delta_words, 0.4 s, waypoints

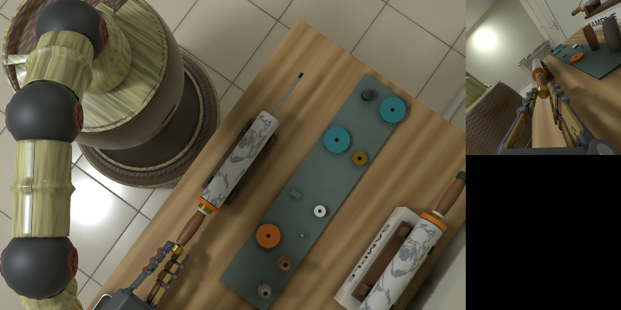R -141 1285 -104, 57 21 79, 59 58 -57, 27. Base. Camera 1352, -1 100 9, 100 1 0

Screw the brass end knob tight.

R left 1 tipaway 29 cw 11 tipleft 41 close 4 B500500500
